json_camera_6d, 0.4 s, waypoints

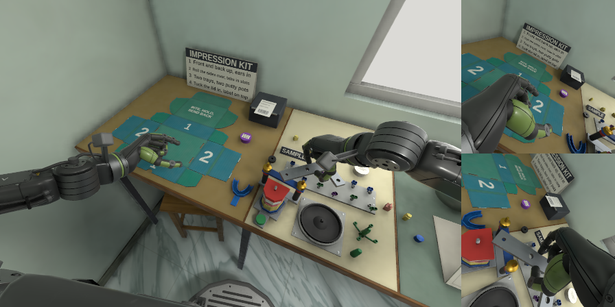R 215 41 535, -1 65 76, -28 -73 62, 13, tips 17 26 107, 18 65 108, 6 45 62, -10 43 56, -22 42 51. L -147 -2 549, 83 19 52, 23 74 -63, 41, tips 15 -9 125, 15 -85 125, 6 -44 75, -10 -40 66, -22 -39 60. Base. Camera 559, 0 -64 -77
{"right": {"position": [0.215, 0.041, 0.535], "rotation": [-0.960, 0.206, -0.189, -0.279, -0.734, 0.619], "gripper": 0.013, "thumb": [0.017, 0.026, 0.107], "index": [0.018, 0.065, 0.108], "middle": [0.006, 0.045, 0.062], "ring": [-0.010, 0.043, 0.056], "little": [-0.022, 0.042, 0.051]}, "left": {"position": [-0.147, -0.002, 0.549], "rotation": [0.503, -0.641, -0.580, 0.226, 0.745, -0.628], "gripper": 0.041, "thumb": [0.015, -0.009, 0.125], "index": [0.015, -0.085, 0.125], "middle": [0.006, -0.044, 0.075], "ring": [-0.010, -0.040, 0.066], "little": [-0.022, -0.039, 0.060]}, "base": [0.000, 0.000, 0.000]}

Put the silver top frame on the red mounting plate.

{"right": {"position": [0.157, 0.049, 0.511], "rotation": [-0.747, 0.501, -0.436, -0.665, -0.570, 0.483], "gripper": 0.000, "thumb": [0.018, 0.037, 0.102], "index": [0.020, 0.053, 0.102], "middle": [0.006, 0.044, 0.063], "ring": [-0.010, 0.042, 0.056], "little": [-0.021, 0.041, 0.051]}, "left": {"position": [-0.147, -0.002, 0.549], "rotation": [0.503, -0.641, -0.580, 0.225, 0.745, -0.628], "gripper": 0.041, "thumb": [0.015, -0.008, 0.125], "index": [0.015, -0.085, 0.125], "middle": [0.006, -0.044, 0.074], "ring": [-0.010, -0.040, 0.066], "little": [-0.021, -0.039, 0.060]}, "base": [0.000, 0.000, 0.000]}
